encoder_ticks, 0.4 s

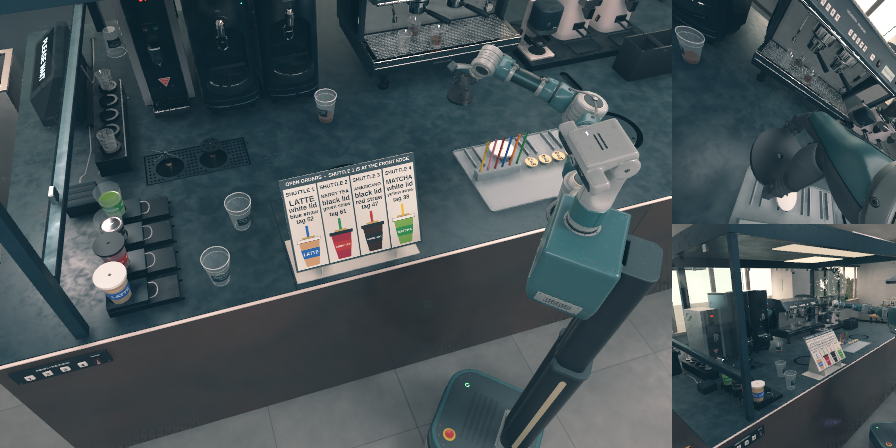R joints 85 85 -74 82 58 -78 54, 499 -619 315, 1 0 -100, 56 -83 0, 85, tips 14 -5 125, 24 96 125, 6 96 125, -10 43 55, -22 41 51. Torso joints 848. Base. Camera 190 931 1438, 29 -57 -77, -89 -45 0
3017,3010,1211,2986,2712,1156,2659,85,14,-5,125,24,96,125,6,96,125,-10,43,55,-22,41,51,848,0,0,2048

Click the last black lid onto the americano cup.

3017,3009,1211,2986,2711,1156,2659,70,17,48,121,21,66,124,6,71,122,-10,43,56,-21,41,51,848,84,63,2069
